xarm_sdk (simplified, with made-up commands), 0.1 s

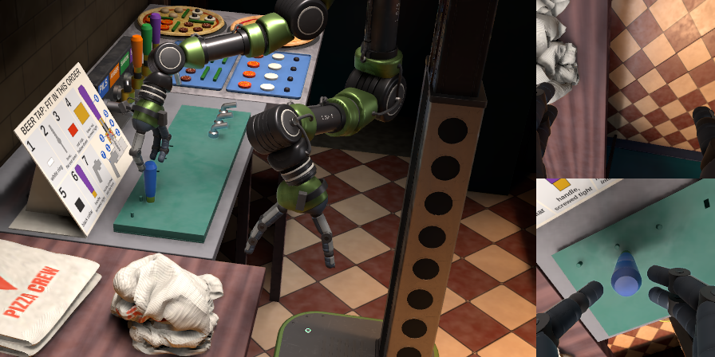R 551 144 111, 0 0 -100, -34 -94 0, 42, tips 0 -30 145, 12 29 147, -12 29 147. L 183 517 166, 10 17 -98, -100 -1 -10, 126, tips 0 75 145, 12 -74 147, -12 -74 147. Base. Camera 107 1697 994, 9 -86 -50, -99 -14 6
right.set_servo_cartesian([551.1, 143.6, 111.5, 179.9, 0.1, -19.9])
right.set_gripper_position(286)
right.move_thumb(0.0, -30.3, 145.3)
right.move_index(11.5, 29.0, 146.8)
right.move_middle(-11.5, 29.4, 146.7)
left.set_servo_cartesian([183.3, 516.8, 166.5, -174.2, 9.6, -88.6])
left.set_gripper_position(850)
left.move_thumb(0.0, 75.2, 145.4)
left.move_index(11.5, -74.1, 146.5)
left.move_middle(-11.5, -74.1, 146.5)
base.move(0.0, 0.0, 0.0)

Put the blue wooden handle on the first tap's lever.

right.set_servo_cartesian([551.0, 143.7, 79.5, 179.9, 0.0, -19.9])
right.set_gripper_position(284)
right.move_thumb(0.0, -29.9, 145.3)
right.move_index(11.5, 29.3, 147.0)
right.move_middle(-11.5, 29.5, 146.6)
left.set_servo_cartesian([183.4, 516.7, 166.4, -174.3, 9.7, -88.6])
base.move(-0.1, 0.0, 0.0)
